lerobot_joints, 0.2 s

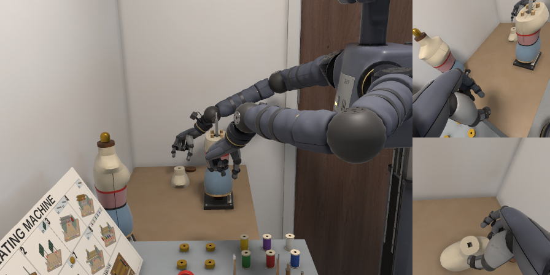R joints 60 61 -83 71 57 -28 72, 646 -452 114, 23 34 -91, 83 -56 0, 41, tips 15 8 125, 15 85 126, 6 44 74, -10 40 66, -21 40 59. L joints 85 59 -94 122 75 -46 37, 460 121 262, -15 -21 -97, -82 57 0, 10, tips 14 -29 124, 15 -65 126, 6 -44 74, -10 -40 66, -21 -39 60. Torso joints 716. Base. Camera 488 1152 680, 3 -96 -29, -100 -2 -3
{"right_j1.pos": 59.6, "right_j2.pos": 61.0, "right_j3.pos": -82.5, "right_j4.pos": 71.3, "right_j5.pos": 56.6, "right_j6.pos": -27.6, "right_j7.pos": 71.7, "right_grip.pos": 43, "right_thumb_x.pos": 14.7, "right_thumb_y.pos": 8.1, "right_thumb_z.pos": 124.6, "right_index_x.pos": 15.0, "right_index_y.pos": 85.1, "right_index_z.pos": 125.6, "right_middle_x.pos": 6.4, "right_middle_y.pos": 43.6, "right_middle_z.pos": 74.3, "right_ring_x.pos": -9.6, "right_ring_y.pos": 40.0, "right_ring_z.pos": 65.9, "right_little_x.pos": -21.1, "right_little_y.pos": 39.6, "right_little_z.pos": 59.1, "left_j1.pos": 85.1, "left_j2.pos": 59.4, "left_j3.pos": -93.9, "left_j4.pos": 122.1, "left_j5.pos": 75.5, "left_j6.pos": -45.9, "left_j7.pos": 36.7, "left_grip.pos": 11, "left_thumb_x.pos": 14.4, "left_thumb_y.pos": -29.1, "left_thumb_z.pos": 124.4, "left_index_x.pos": 14.9, "left_index_y.pos": -65.5, "left_index_z.pos": 125.8, "left_middle_x.pos": 6.5, "left_middle_y.pos": -43.7, "left_middle_z.pos": 73.8, "left_ring_x.pos": -9.9, "left_ring_y.pos": -40.4, "left_ring_z.pos": 66.0, "left_little_x.pos": -21.1, "left_little_y.pos": -39.3, "left_little_z.pos": 59.8, "t1.pos": 716.3, "forward.pos": 0.0, "left.pos": 0.0, "turn_left.pos": 0.0}

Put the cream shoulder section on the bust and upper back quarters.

{"right_j1.pos": 59.4, "right_j2.pos": 60.9, "right_j3.pos": -82.4, "right_j4.pos": 71.2, "right_j5.pos": 56.3, "right_j6.pos": -27.5, "right_j7.pos": 72.2, "right_grip.pos": 43, "right_thumb_x.pos": 14.8, "right_thumb_y.pos": 7.9, "right_thumb_z.pos": 124.4, "right_index_x.pos": 15.0, "right_index_y.pos": 85.1, "right_index_z.pos": 125.6, "right_middle_x.pos": 6.4, "right_middle_y.pos": 43.6, "right_middle_z.pos": 74.4, "right_ring_x.pos": -9.6, "right_ring_y.pos": 40.0, "right_ring_z.pos": 65.9, "right_little_x.pos": -21.4, "right_little_y.pos": 39.6, "right_little_z.pos": 58.9, "left_j1.pos": 85.1, "left_j2.pos": 59.4, "left_j3.pos": -93.8, "left_j4.pos": 122.0, "left_j5.pos": 75.5, "left_j6.pos": -45.9, "left_j7.pos": 36.6, "left_grip.pos": 11, "left_thumb_x.pos": 14.5, "left_thumb_y.pos": -29.4, "left_thumb_z.pos": 124.4, "left_index_x.pos": 14.7, "left_index_y.pos": -65.2, "left_index_z.pos": 125.7, "left_middle_x.pos": 6.3, "left_middle_y.pos": -44.0, "left_middle_z.pos": 73.7, "left_ring_x.pos": -9.9, "left_ring_y.pos": -40.5, "left_ring_z.pos": 65.8, "left_little_x.pos": -21.7, "left_little_y.pos": -39.1, "left_little_z.pos": 59.1, "t1.pos": 716.3, "forward.pos": 0.1, "left.pos": 0.0, "turn_left.pos": 0.0}
